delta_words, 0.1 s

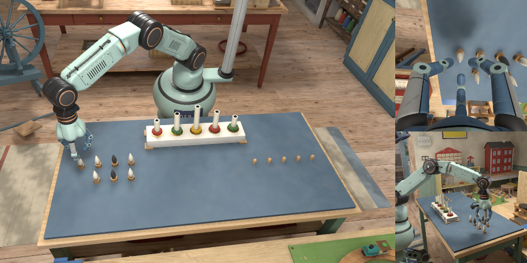R -368 813 727, 0 100 -1, 96 0 -29, 34, tips 0 -25 146, 22 12 146, -21 12 147. Base. Camera 913, 4 69 72, 100 -6 0

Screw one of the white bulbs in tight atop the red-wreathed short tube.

R down 11 near 1 tipaway 0 open 1t500500500i500500500m501500500
